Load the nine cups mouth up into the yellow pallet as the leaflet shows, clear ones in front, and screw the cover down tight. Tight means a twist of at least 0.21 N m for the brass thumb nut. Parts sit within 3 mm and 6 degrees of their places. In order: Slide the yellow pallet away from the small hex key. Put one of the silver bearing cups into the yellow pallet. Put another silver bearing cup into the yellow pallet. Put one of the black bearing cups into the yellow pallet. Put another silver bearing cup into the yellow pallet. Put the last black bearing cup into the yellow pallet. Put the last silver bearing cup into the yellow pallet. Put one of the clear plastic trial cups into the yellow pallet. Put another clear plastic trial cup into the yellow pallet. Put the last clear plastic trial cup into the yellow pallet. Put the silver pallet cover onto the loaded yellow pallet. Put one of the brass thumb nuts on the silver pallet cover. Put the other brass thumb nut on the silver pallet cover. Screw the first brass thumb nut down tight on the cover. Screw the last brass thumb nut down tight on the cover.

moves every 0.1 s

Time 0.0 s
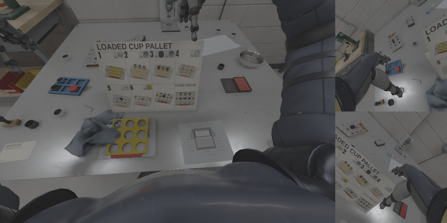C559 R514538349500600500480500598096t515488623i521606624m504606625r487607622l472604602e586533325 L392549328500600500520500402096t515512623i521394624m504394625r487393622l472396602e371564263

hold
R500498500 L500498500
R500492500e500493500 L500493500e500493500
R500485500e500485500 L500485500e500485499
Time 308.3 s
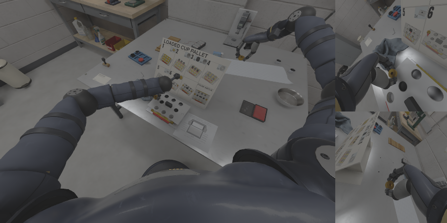C559 R600592395500600500439500580023t515528624i523565625m507567625r490542556l478541551e619555300 L480638361500600500568500427023t515472624i523435625m506435624r490460561l479460555e427575304

L499499500500551500500l500500498e454485492
L499499500500551499500r500499497l500499498
L500499500500551499500
L500499500501550499500e468484490
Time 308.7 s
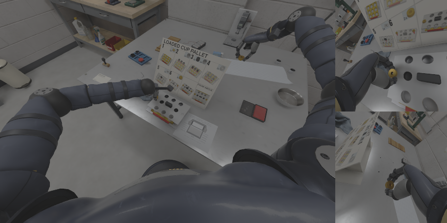C559 R600592395500600500439500580023t515528624i523565625m507567625r490542556l478541551e619555300 L480638361500600499492499400022t515472624i523434625m506435625r491459557l479460553e410570300

L500499500501547499500t500485496r499499499l500499498
L500499500500544500500
L500499500500539500500t499487496i500506499m500505498r499499499
L500499500500533499500r500498499
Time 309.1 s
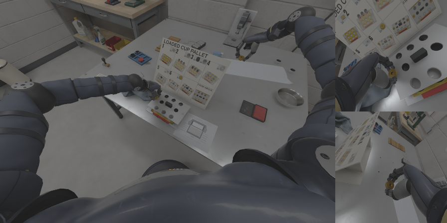C559 R600592395500600500439500580023t515528624i523565625m507567625r490542556l478541551e619555300 L479638361499600499436499423023t515472624i524434625m506434625r490458556l478459551e403562298

L500498501501521498500
Lt499488497e499496500
Li499505499
L501499500500500500500t499488497m499505499
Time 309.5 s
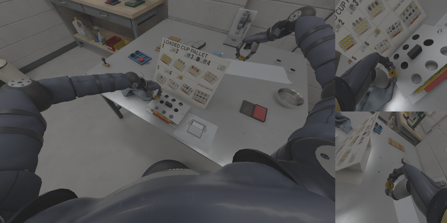C559 R600592395500600500439500580023t515528624i523565625m507567625r490542556l478541551e619555300 L479638361500600500427500432023t515472624i524435625m507434625r490457556l478459551e403560299

Lt499490498i499504499m500504499
L500499500500495500500t500496499i500501499m500501499
L500500500500488500500t501500500i500499500m501499500
L500500500500477500500t500502500i500498500m500498500e499513497
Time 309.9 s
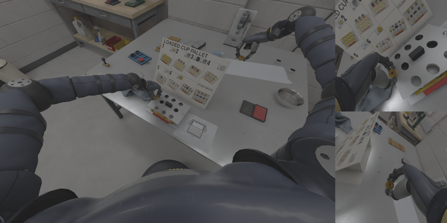C559 R600592395500600500440500580023t515528624i523565625m507567625r490542556l478541551e619555300 L479638361500600500436500423025t514474624i524434625m507433625r490457556l478459551e403560299

L500500500500467500500t501503500i500497500m500497500
L500500500500459500500i500497500m500497500
L501500500500453500500
L501500500500449500500t500501500i500498500r500502504l500500502
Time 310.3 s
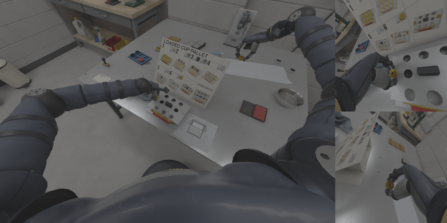C559 R600592395500600500439500580023t515528624i523565625m507567625r490542556l478541551e619555300 L480637361501600500493500400031t515476624i524430625m507430625r490457556l478459551e406569298

L501500500500448501500t500501500m500499500r500501504l500501503e537516511
L500500500500448501500r500501503
L500500499500448501500t500499500m499500500r500501507l501502505
L500501498499448501500t500499500i500504500m500505500l501502506e549512508
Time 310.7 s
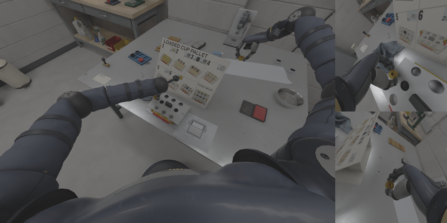C559 R600592395500600500439500580023t515528624i523565625m507567625r490542556l478541551e619555300 L479637362501600501564500423032t515477624i524429625m506430625r490459563l479461556e422576302

L500501498499448501500r500501505
L500500499499454501500i500504500m500504500
L501501498499464501500t500496500i499499500m500499500e537497503
L500501498499480501500t501490498i499502499m499503499r500500498l500499499
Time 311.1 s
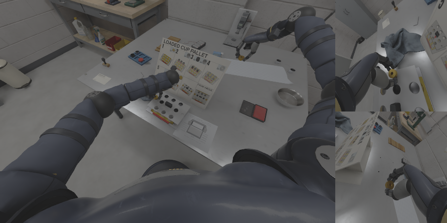C559 R600592395500600500440500580023t515528624i523565625m507567625r490542556l478541551e619555300 L480638361500600500596500473027t515475624i524433625m507433625r490460566l479461559e441578304

L500500499500498500500t501485497i499505499m499506498r500500497l501500497
L499500500500518500500r500500497l501500497e482495502
L499500500500536500500t501490497m500506498r500500497l501500497
L499500500500547500500t500489497i500505499r500500497
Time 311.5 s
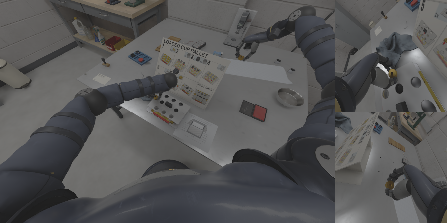C559 R600592395500600500439500580023t515528624i523565625m507567625r490542556l478541551e619555300 L480637361500600500582500443023t516472624i523434625m506434625r490460562l479461556e435575305

L499500500500550500500t500487497m501506498r500500497l500500498
L499499500500551500500t500485496i499506499m500507498r500500497l500500498
L499499500500551500500t500484495i499506498l500499498
L499500500500551500500t500485496r500499497l500499498e459486489
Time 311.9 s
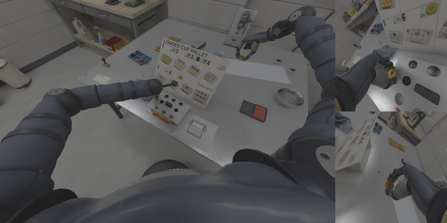C559 R600592395500600500439500580023t515528624i523565625m507567625r490542556l478541551e619555300 L480637361500600500531500405022t516472624i523435625m506435625r491460559l479461553e416572302

Rt500511497i499494498m500495499 L499500500500550499500t499487497i499504499m500505498
L499499500500549499500t499488497l500499499e471483491
L499500500500547499500t499489497r499499499l500499499
L500500500500542499500t499490497
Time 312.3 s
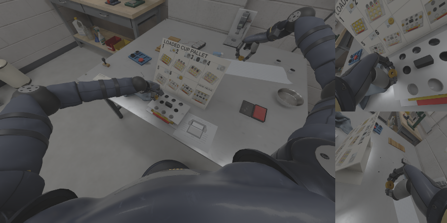C559 R600592395500600500439500580023t514528624i523564625m507567626r490542556l478541551e619555300 L480638361500600499454499411023t516472624i523434625m506434625r490459557l479459552e404565298

L500500500501536499500t498491498i500504499m500505499r499499499l500499499
L499499501501526499500t499494499i500503499m500503499e500487503
L499499501501507499500t500498500i500501500m500501500l500500501
L500500500500489500500t501501500i500499500m500499500r501501501l500501501
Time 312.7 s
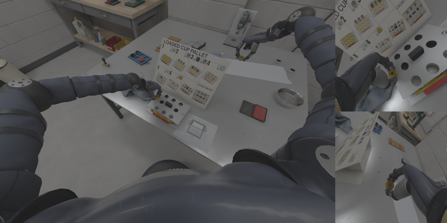C559 R600592395500600500439500580023t514528624i523564625m507567626r490542556l478541551e619555300 L480638361500600500432500427024t516473624i524434625m506434625r490458556l478458551e403560299

L500501500499473500500t500502500i500497500m500497500e500519496
L500501500500462500500t500503500i499496500m500496500
L499500501501454500500
L501498501501450500500
